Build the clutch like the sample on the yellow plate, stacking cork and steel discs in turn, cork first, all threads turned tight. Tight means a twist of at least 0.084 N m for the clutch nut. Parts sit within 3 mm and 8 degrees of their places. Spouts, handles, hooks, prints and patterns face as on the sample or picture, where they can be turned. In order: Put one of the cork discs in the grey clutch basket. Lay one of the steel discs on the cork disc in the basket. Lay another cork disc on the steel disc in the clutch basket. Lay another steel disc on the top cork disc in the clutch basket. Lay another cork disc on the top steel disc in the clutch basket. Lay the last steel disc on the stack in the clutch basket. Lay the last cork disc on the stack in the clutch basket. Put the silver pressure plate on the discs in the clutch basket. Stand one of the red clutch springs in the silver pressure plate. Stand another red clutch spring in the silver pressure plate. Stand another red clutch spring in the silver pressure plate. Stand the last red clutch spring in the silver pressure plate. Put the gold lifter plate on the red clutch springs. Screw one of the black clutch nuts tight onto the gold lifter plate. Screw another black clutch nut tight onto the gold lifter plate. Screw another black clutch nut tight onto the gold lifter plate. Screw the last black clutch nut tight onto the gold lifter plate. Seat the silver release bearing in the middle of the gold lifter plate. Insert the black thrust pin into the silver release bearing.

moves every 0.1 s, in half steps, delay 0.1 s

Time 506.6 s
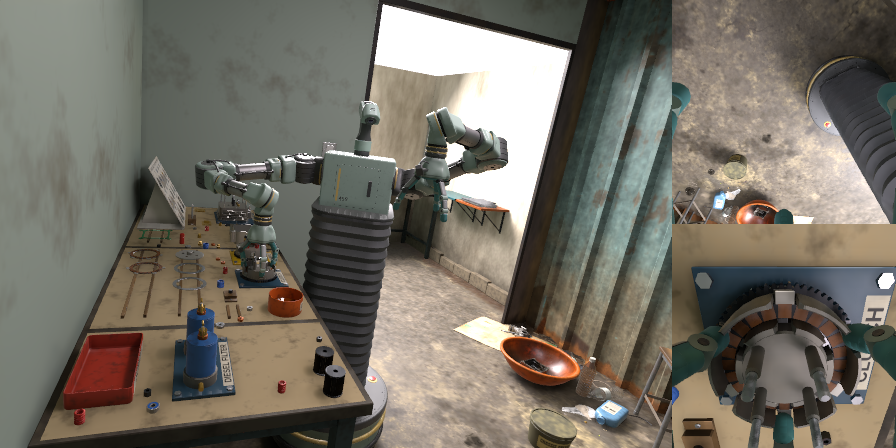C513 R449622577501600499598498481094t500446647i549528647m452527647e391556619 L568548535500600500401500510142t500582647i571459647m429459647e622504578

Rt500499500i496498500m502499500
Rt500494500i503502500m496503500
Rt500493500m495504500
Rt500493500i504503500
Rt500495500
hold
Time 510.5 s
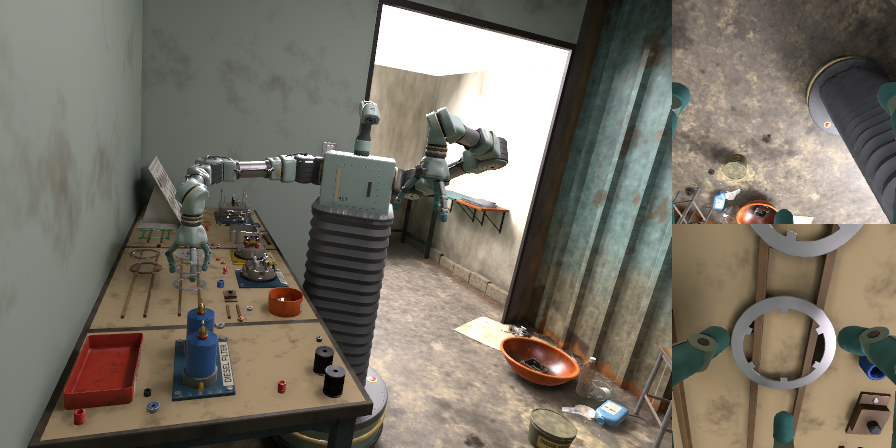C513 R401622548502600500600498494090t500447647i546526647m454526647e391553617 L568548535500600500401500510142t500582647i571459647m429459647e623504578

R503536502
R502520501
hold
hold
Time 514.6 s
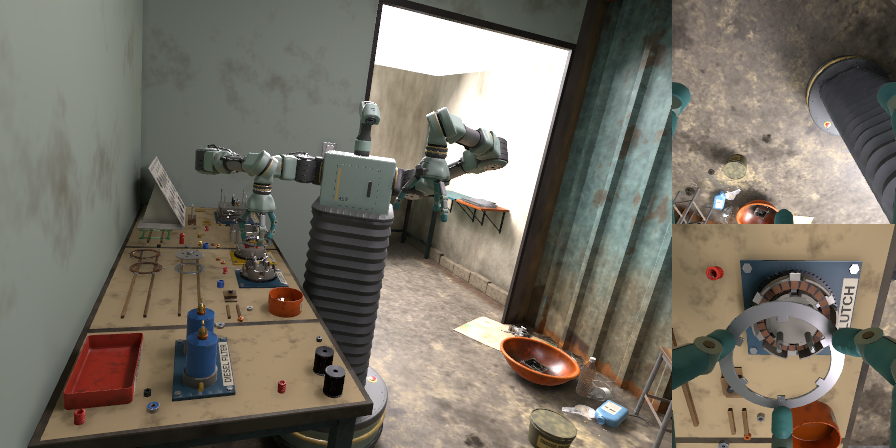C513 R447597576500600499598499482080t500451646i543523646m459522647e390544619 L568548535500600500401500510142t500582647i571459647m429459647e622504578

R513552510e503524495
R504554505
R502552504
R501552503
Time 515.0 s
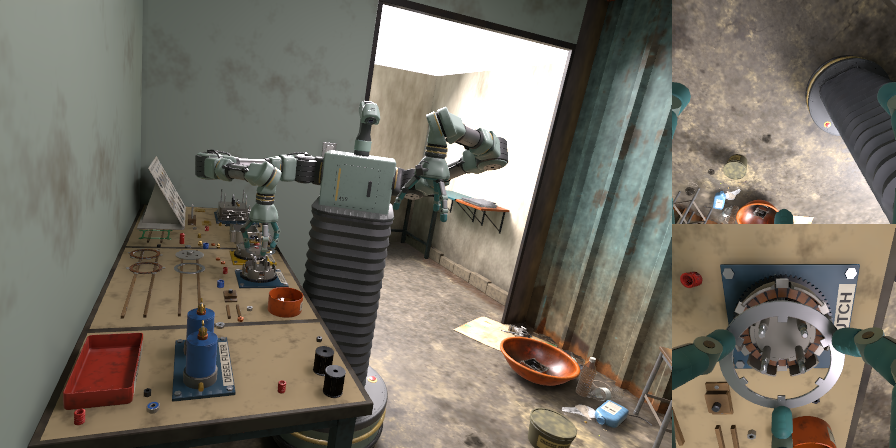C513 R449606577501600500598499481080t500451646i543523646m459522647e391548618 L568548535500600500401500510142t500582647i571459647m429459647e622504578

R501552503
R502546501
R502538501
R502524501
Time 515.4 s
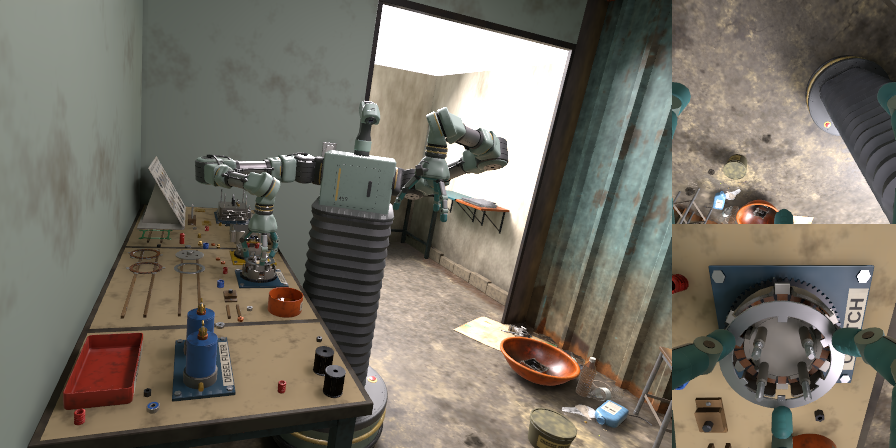C513 R449615577501600500598499481080t500451646i543523646m459522647e391553618 L568548535500600500401500510142t500582647i571459647m429459647e623504578

hold
R501502503
hold
hold
hold
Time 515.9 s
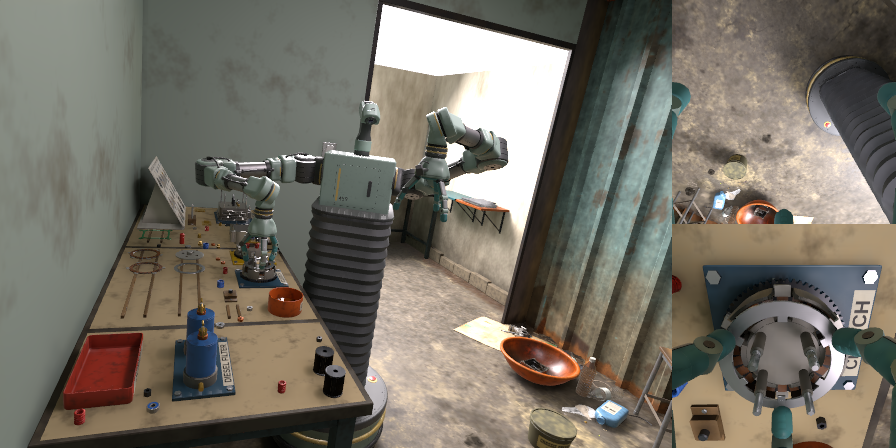C513 R449616577501600500598499481080t500451646i543523646m459522647e391554618 L568548535500600500401500510142t500582647i571459647m429459647e623504578

hold
R503498502500498500500
R504500500499496502500
R504504500
R504506500
R502508501
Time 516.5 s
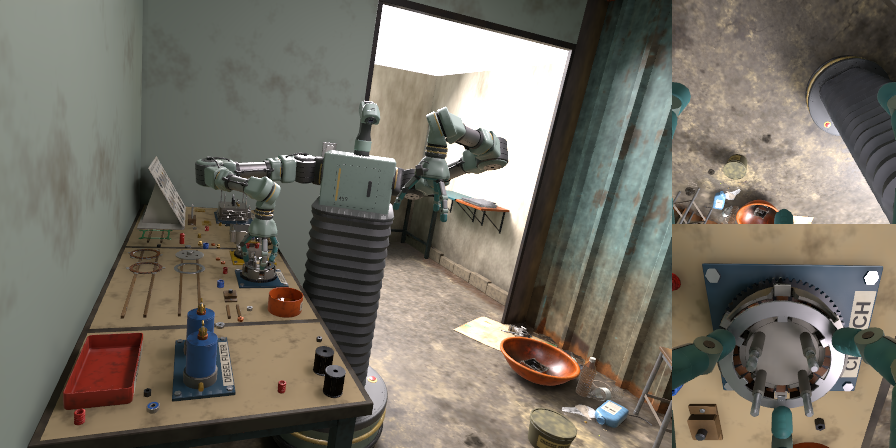C513 R449617577501600500598499483080t500451646i543523646m459522647e391554618 L568548535500600500401500510142t500582647i571459647m429459647e622504578

R502510501
R501510503
R501510503
R501510503
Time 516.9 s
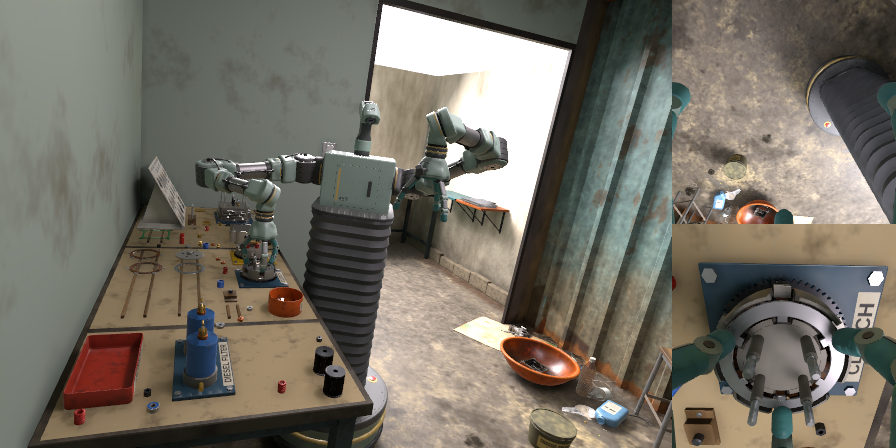C513 R449619577501600500598499483080t500451646i543523646m459522647e392555618 L568548535500600500401500510142t500582647i571459647m429459647e622504578

R502510501
R502510501
R502510501
R501510503
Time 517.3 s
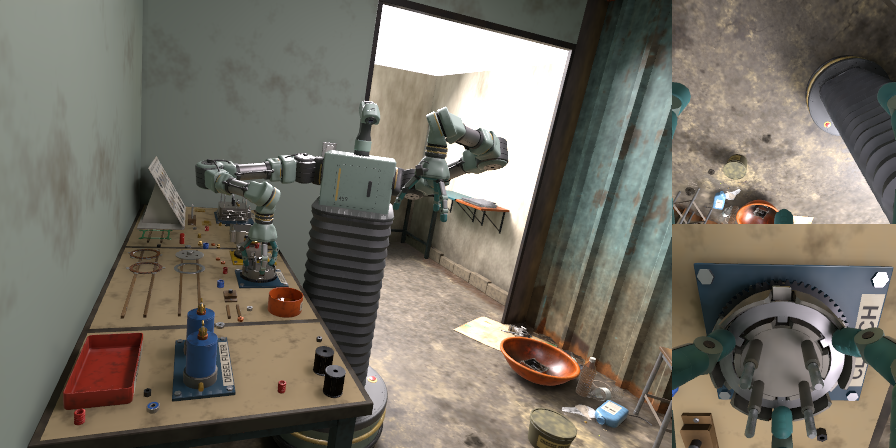C513 R449621577501600500598499483080t500451646i543523646m459522647e392556618 L568548535500600500401500510142t500582647i571459647m429459647e622504578

R501510503
R500508500
R501498503
hold
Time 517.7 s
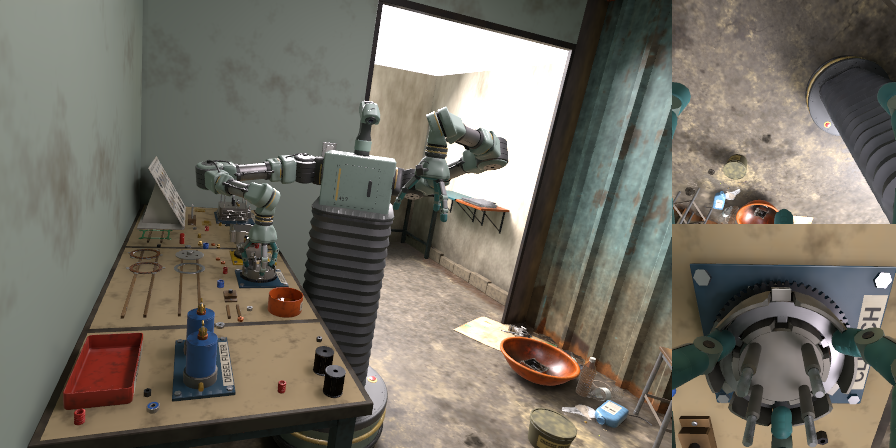C513 R449622577501600499598499482080t500451646i543523646m459522647e392557618 L568548535500600500401500510142t500582647i571459647m429459647e622504578

hold
hold
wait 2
R500498500t500513498
R500498500500500500500t500509499i483492497m517493497
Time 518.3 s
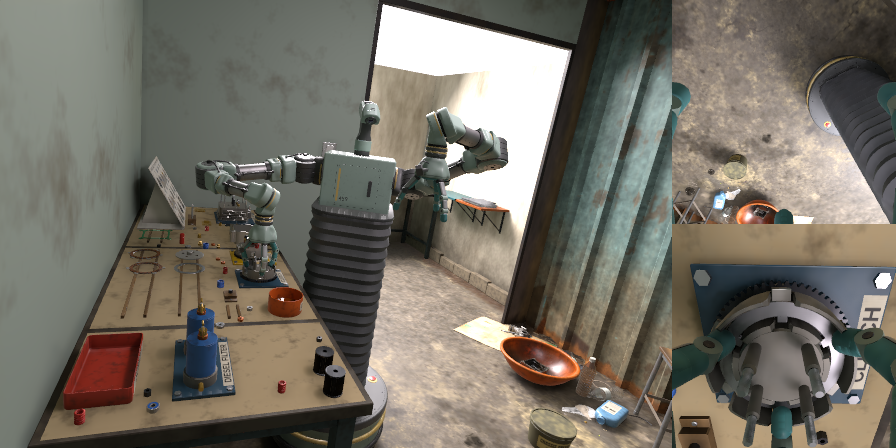C513 R449622577501600499598499482080t500451646i543523647m459522647e392557618 L568548535500600500401500510142t500582647i571459647m429459647e622504578

Rt500502500i494498500m506499500
Rt500497500i502502500m497504500
Rt500496500i503503500m495505500
Rt500495500i504504500m494506500
Rt500494500
Rt500494500i503503500m497504499
Rt500494500i501503500
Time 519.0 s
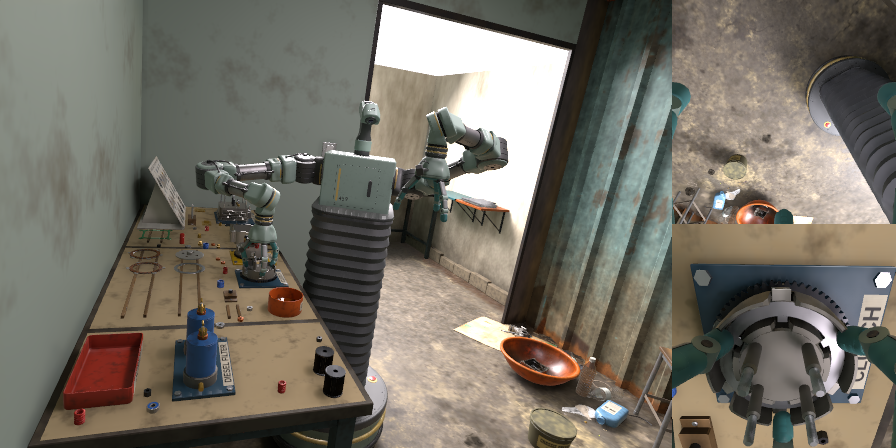C513 R449622577501600500598499482090t500448646i546526647m453526647e392557618 L568548535500600500401500510142t500582647i571459647m429459647e622504578

R502488501
R502476501m501502500
R502452501t500503500i497499500m504498500
R502430501t500509500i491495500m509494500
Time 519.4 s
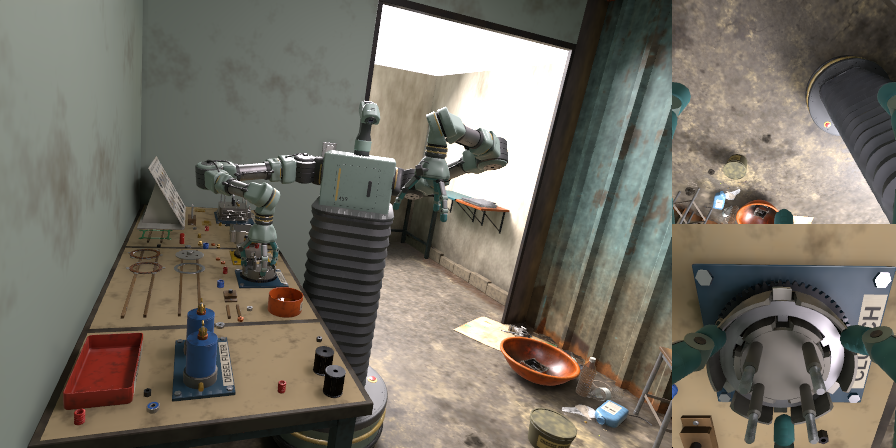C513 R449621577501600500598499482096t500444646i548527647m451528646e392556618 L568548535500600500401500510142t500582647i571459647m429459647e622504578

R502412504t500513500i486491499m514491500
R500404504t500512499i486491498m514491499
R487406502500502500500t500504500i495497500m506497500
R469414501500504500500t500491501i509505501m491505501
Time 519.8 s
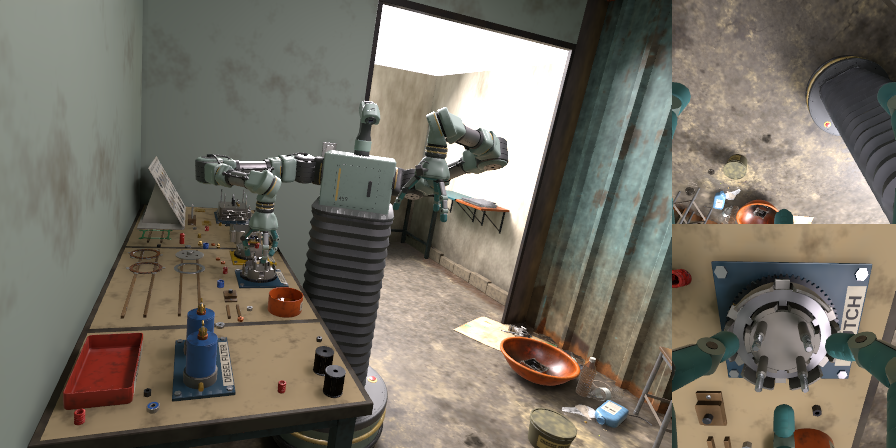C513 R449609577501600499598499482068t500456646i535520646m464521646e391551618 L568548535500600500401500510142t500582647i571459647m429459647e622504578

R436434495500510500500t500482501i519511501m482511501
R403454493500514500500t500484500i517510500m483510500
R375478489500518500500
R362498488500520500500
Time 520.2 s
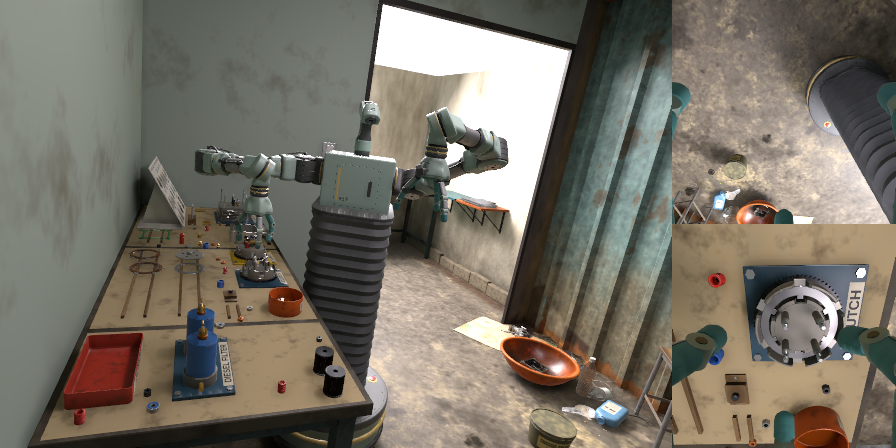C513 R439598576501600499597499478101t500441647i550529647m450529647e387544626 L568548535500600500401500510142t500582647i571459647m429459647e623504578

R356514487500522500500
R353524487500522500500
R353530487500522500500
R356534487500522500500
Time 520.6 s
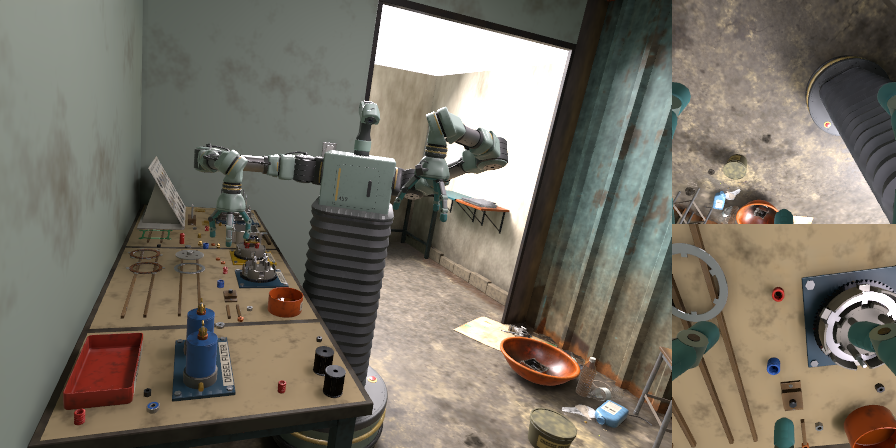C513 R420599574502600499595498468106t500439647i552530646m448531646e384545635 L568548535500600500401500510142t500582647i571459647m429459647e623504578

R357538488499520502500
R357540488499520502500
R359542488499520502500
R359544488499522502500e501508489
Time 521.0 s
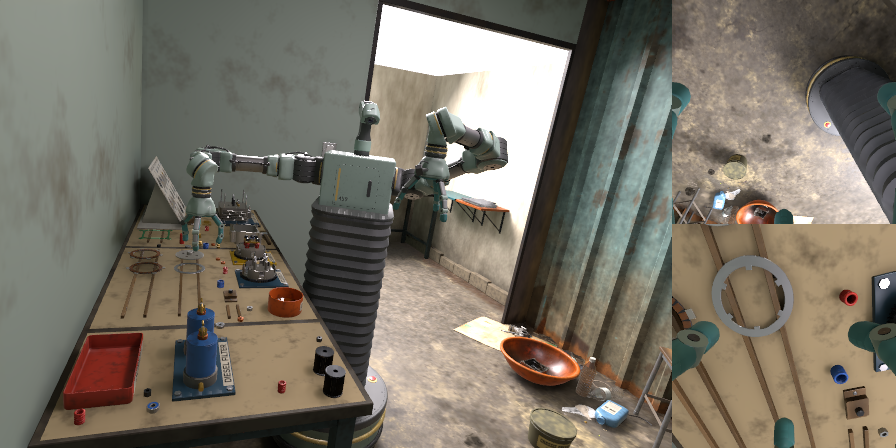C513 R397605571502600499591498458106t500439647i553530646m447531646e383546641 L568548535500600500401500510142t500582647i571459647m429459647e622504578

R362546488499522502500e505508475
R365548487499520502500
R377544490499518502500
R392538491499516502500
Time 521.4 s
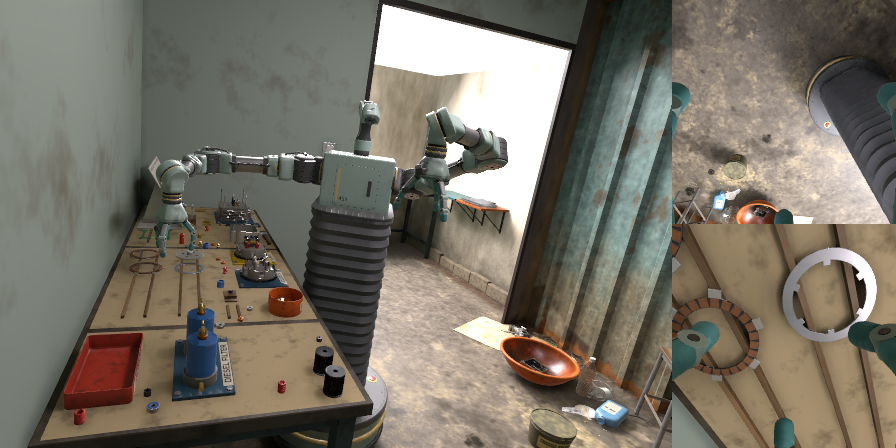C513 R372614568502600499584498447106t500439647i553530646m447531646e384548638 L568548535500600500401500510142t500582647i571459647m429459647e623504578

R421528494499512502500
R445518496501508503500
R470508499
hold
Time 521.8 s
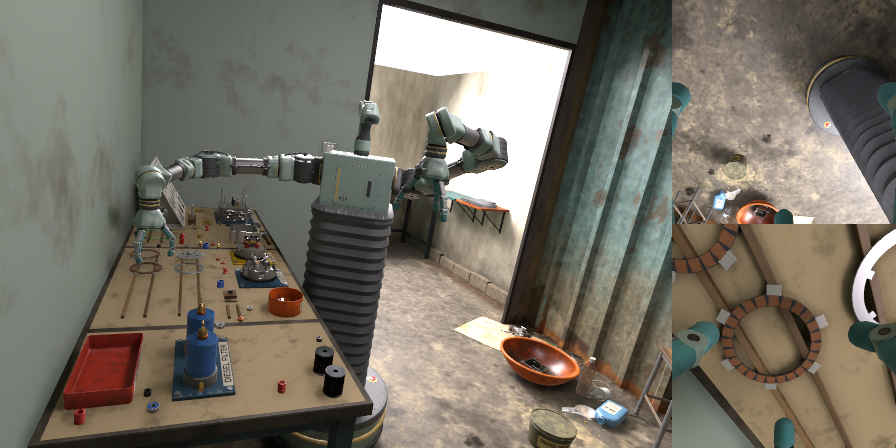C513 R359619567502600499581498441106t500439647i553530646m447531646e385550632 L568548535500600500401500510142t500582647i571459647m429459647e623504578

R496498502499502502500
hold
hold
hold
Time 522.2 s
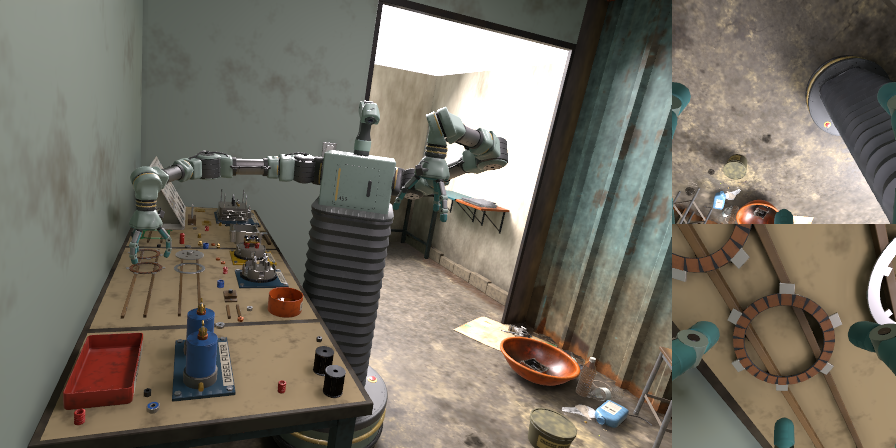C513 R358619567501600499580499441106t500439647i553530646m447531646e385550632 L568548535500600500401500510142t500582647i571459647m429459647e623504578

R503504502500502500500
R503514502500504500500
R505532503500506500500
R505544503500508500500
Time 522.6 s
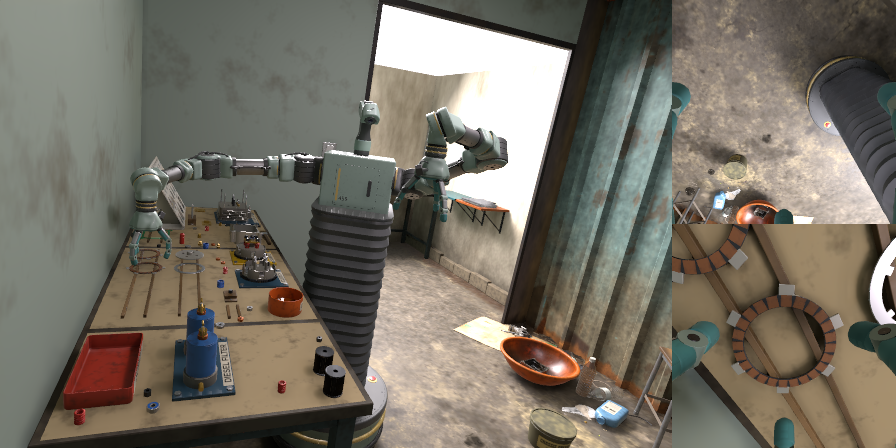C513 R358621567501600499579498439106t500439647i553530646m447531646e385551632 L568548535500600500401500510142t500582647i571459647m429459647e623504578

R504544505
R503536502
hold
hold
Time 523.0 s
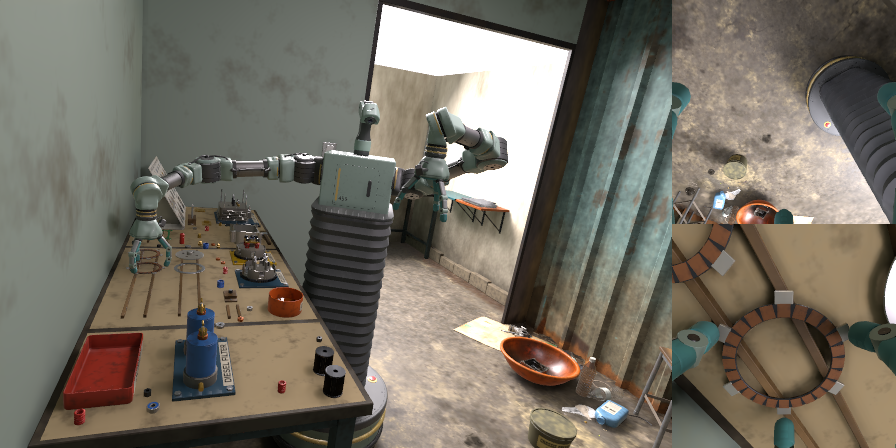C513 R358628567501600499578498437106t500439647i553530646m447531646e386554631 L568548535500600500401500510142t500582647i571459647m429459647e623504578

R503500502
Rt500504500i496498500m504497500
Ri495497500m505497500
hold
R503500502t500501500i495497500m505497500
Ri495497501m505497501
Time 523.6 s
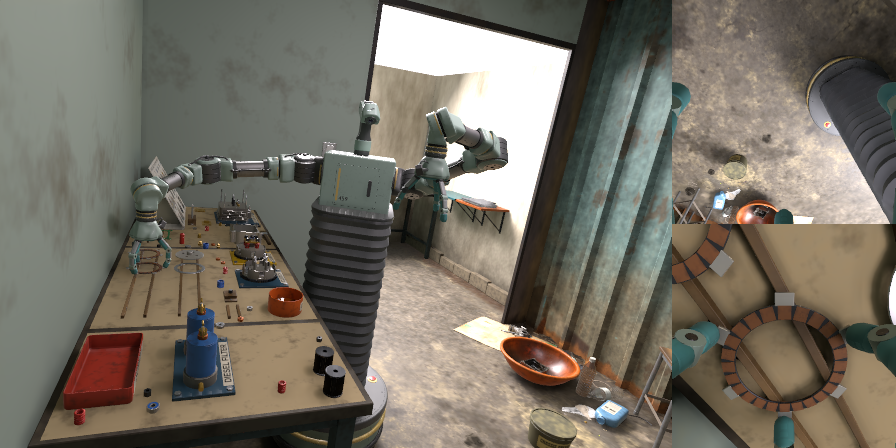C513 R358628567501600499578498437100t500439646i549528646m451528646e386554631 L568548535500600500401500510142t500582647i571459647m429459647e622504578

Ri498499501m502499501
Rt500508500i490495500m509495500
Rt500516500i482490499m518490499
Rt500519500i476487497m523487497
hold
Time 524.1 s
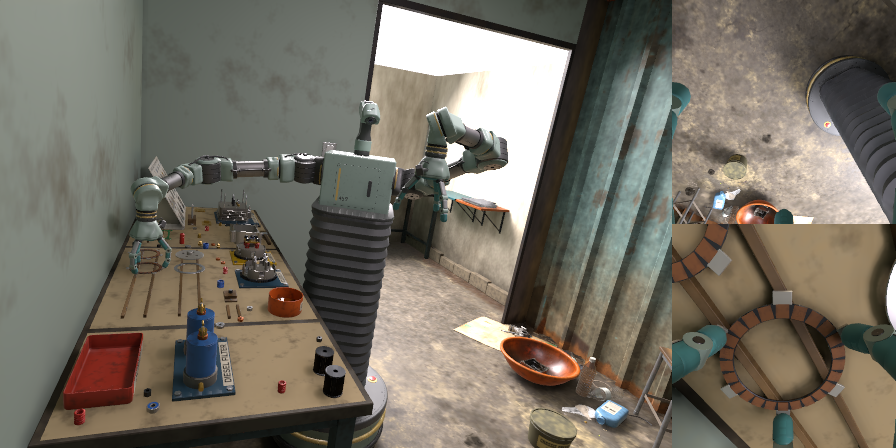C513 R358628567501600499578498437095t500445646i549527646m452527646e386554631 L568548535500600500401500510142t500582647i571459647m429459647e622504578

hold
Rt500514499
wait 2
R501492503
R501480503
R502454504
R510426503
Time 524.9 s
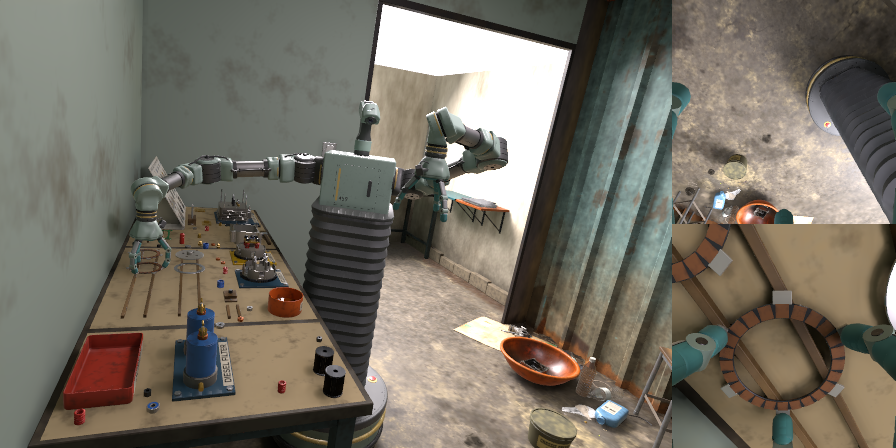C513 R358627567501600499578499437094t500445647i549527647m452526646e386554631 L568548535500600500401500510142t500582647i571459647m429459647e622504578

R531404506499496502500
R557392509500492500500
R587396513500486500500
R608404513500484500500
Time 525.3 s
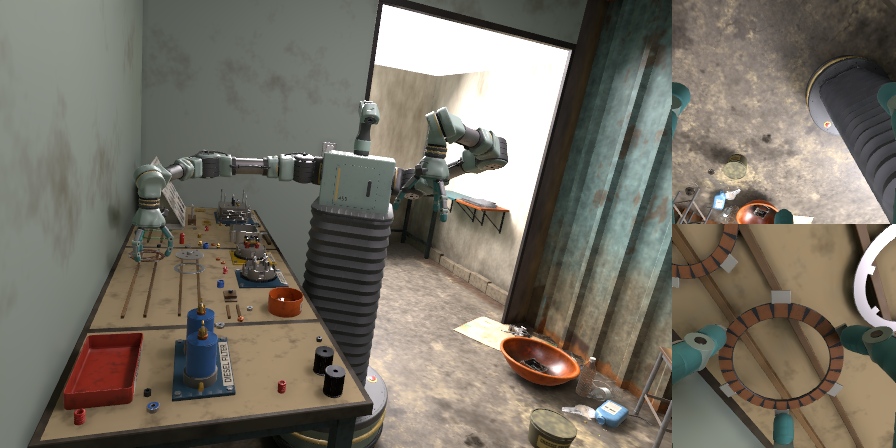C513 R363613568501600499579499439094t500444647i548528647m452527647e384548637 L568548535500600500401500510142t500582647i571459647m429459647e623504578

R623418515500482500500
R632428515500480500500
R637438518500480500500
R640444518501478498500
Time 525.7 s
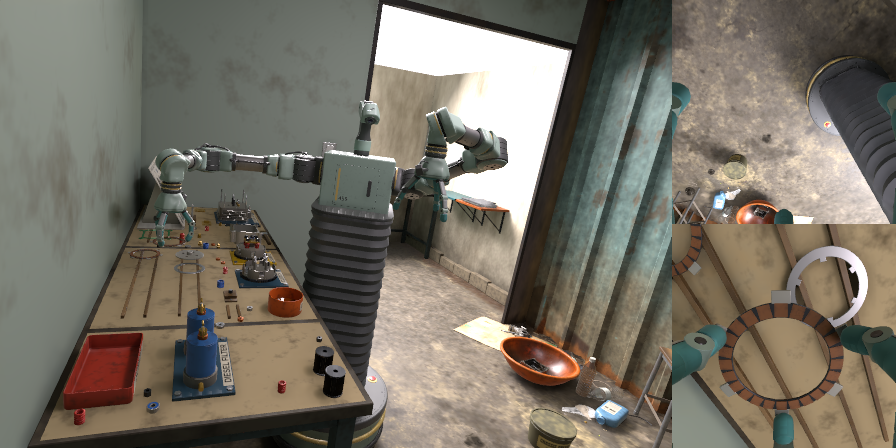C513 R381601570501600499585499447094t500444647i548528647m452527647e383544641 L568548535500600500401500510142t500582647i571459647m429459647e623504578

R642450517501478498500
R644456518501478498500e507484476
R647464517500478500500
R649470518500478500500
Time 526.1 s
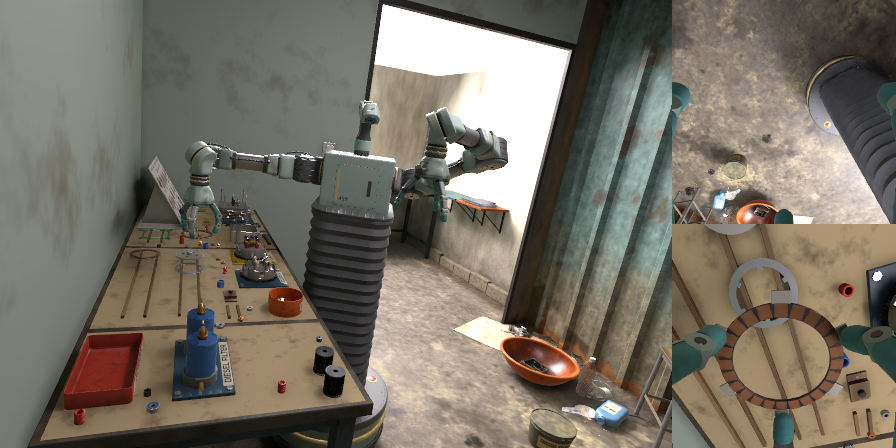C513 R403594572501600499590499457094t500444647i548528647m452527647e383542639 L568548535500600500401500510142t500582647i571459647m429459647e622504578

R649478518500476500500
R649486518501476498500
R648498520501476498500
R641510519501478498500
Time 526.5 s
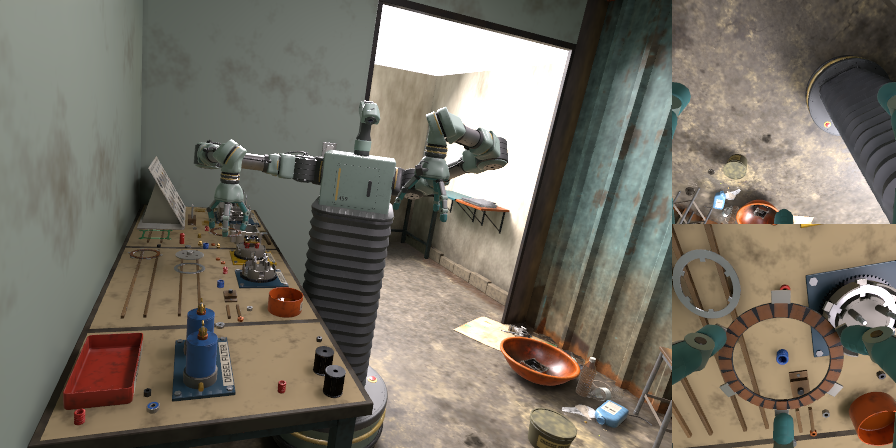C513 R426591574501600499595499469094t500444647i548528647m452527647e386541630 L568548535500600500401500510142t500582647i571459647m429459647e622504578

R625526516501482498500
R600536514501484498500
R572546511
R546550508500492500500
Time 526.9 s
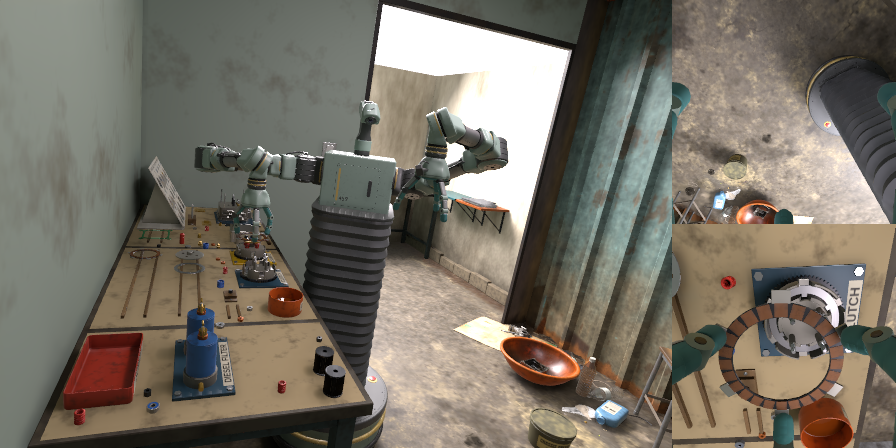C513 R445595577501600500598499479094t500444647i548528647m452527647e390544620 L568548535500600500401500510142t500582647i571459647m429459647e622504578

R525552505
R511552504
R503552502e501522498
R501552503
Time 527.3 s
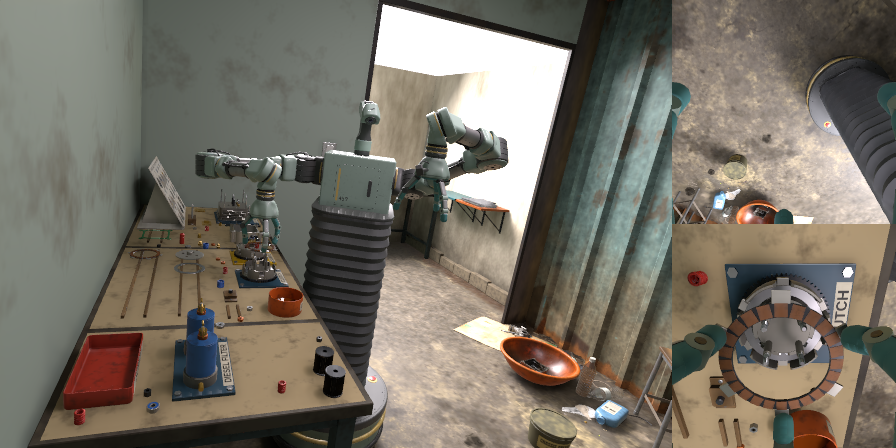C513 R449603577501600500598499481094t500444647i548528647m452527647e391549618 L568548535500600500401500510142t500582647i571459647m429459647e623504578

R501554503
R501552503
R501546503
R502538501
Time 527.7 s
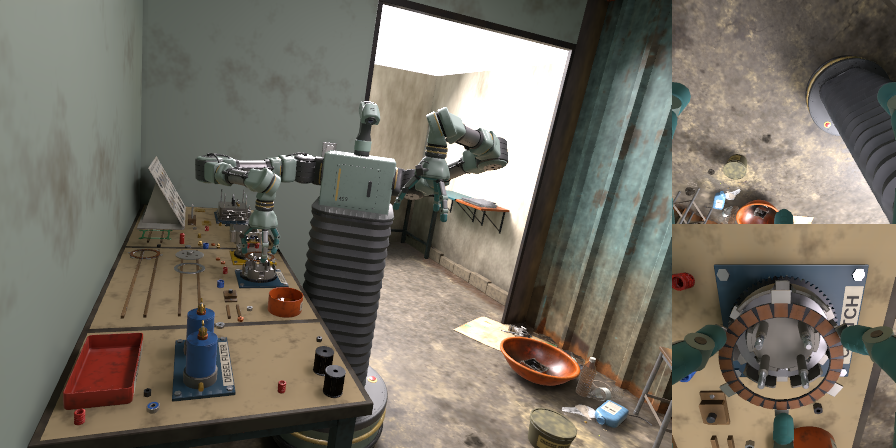C513 R449612577501600500598499481094t500444647i548528647m452527647e391552618 L568548535500600500401500510142t500582647i571459647m429459647e622504578

R502524501
hold
hold
hold
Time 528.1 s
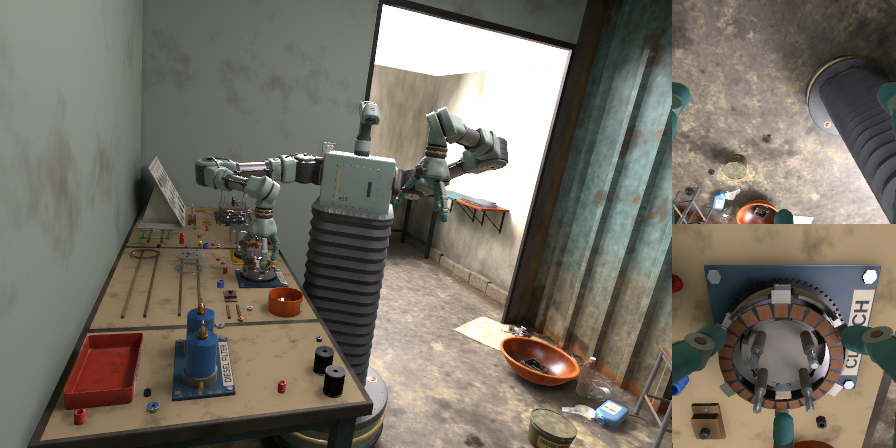C513 R449616577501600500598499481094t500444647i548528647m452527647e391554618 L568548535500600500401500510142t500582647i571459647m429459647e622504578

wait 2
R502498504498500499500
R503502502
R503506502
R503508502
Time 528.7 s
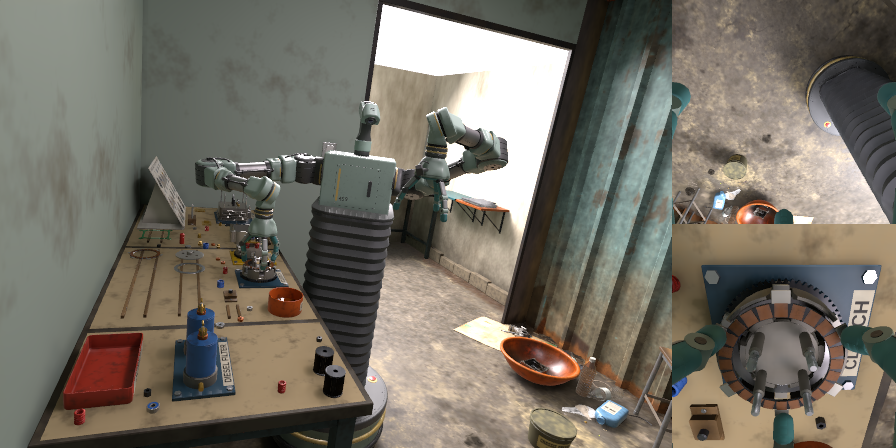C513 R449617577501600499598499481094t500444647i548528647m452527647e391554618 L568548535500600500401500510142t500582647i571459647m429459647e622504578

R501510503
R501512503
R501512503
R501512503
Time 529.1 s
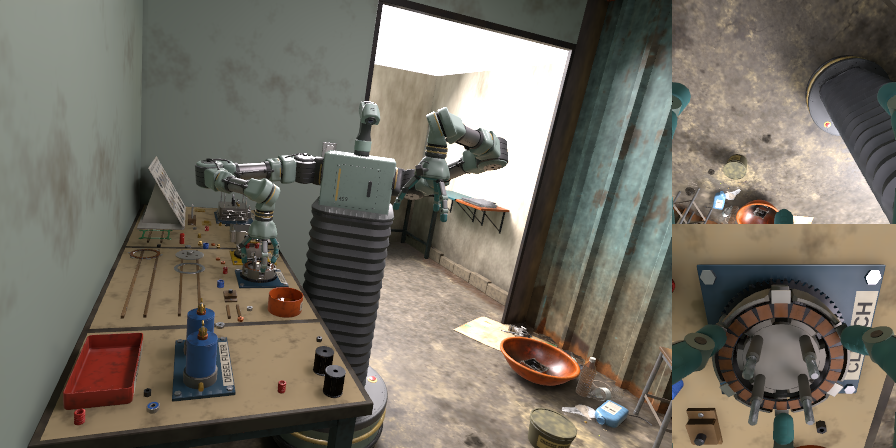C513 R449619577501600499598498481094t500444647i548528647m452527647e391556618 L568548535500600500401500510142t500582647i571459647m429459647e622504578

R501512503
R502512501
R502512501
hold
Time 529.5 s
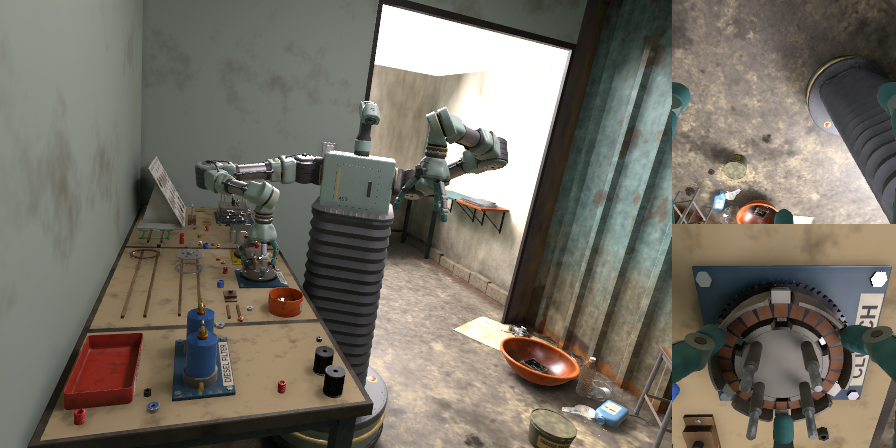C513 R449621577501600499598498481094t500444647i548527647m452527647e391557618 L568548535500600500401500510142t500582647i571459647m429459647e622504578

R501496503
R501496503
hold
hold
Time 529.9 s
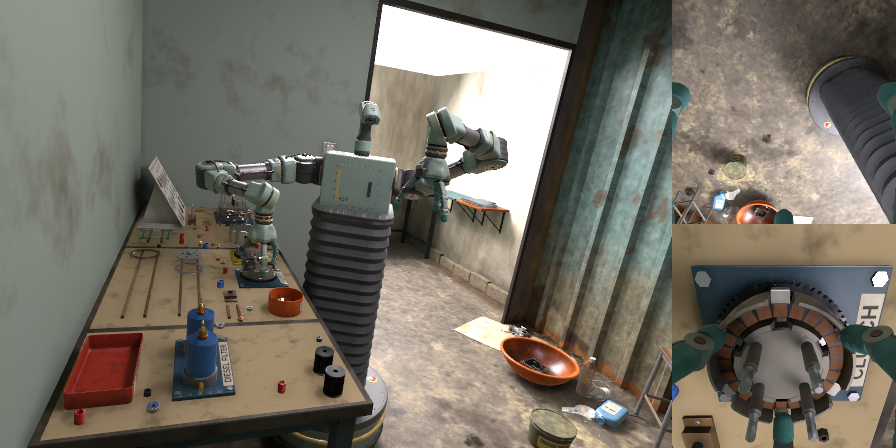C513 R449621577501600499598499481094t500444647i548527647m452527647e391557618 L568548535500600500401500510142t500582647i571459647m429459647e622504578

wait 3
Rt500510500i484491499m516491499
Rt500502500i495498500m504498500
Rt500496500i504503500m496503500
Rt500496500i505504500m495504500
Rt500495500i506504500m494504500
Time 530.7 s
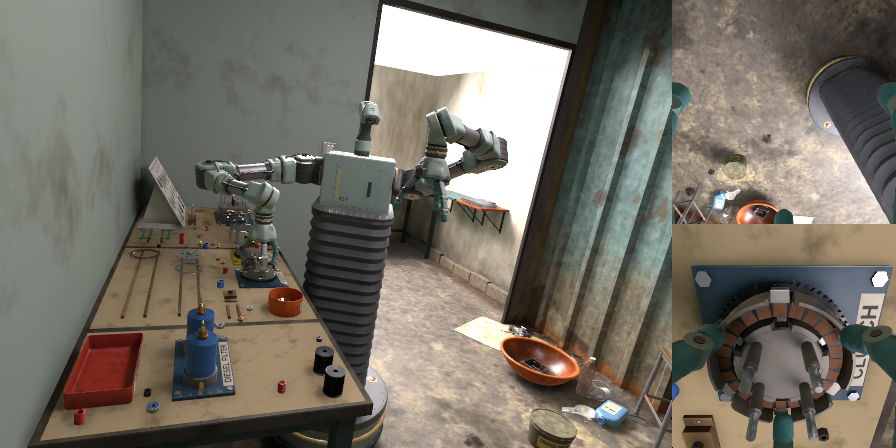C513 R449621577501600499598499481100t500441647i550529647m450528647e391557619 L568548535500600500401500510142t500582647i571459647m429459647e622504578

Ri503502500m497502500
Rt500497500
hold
R501488503t500499500
R501478503
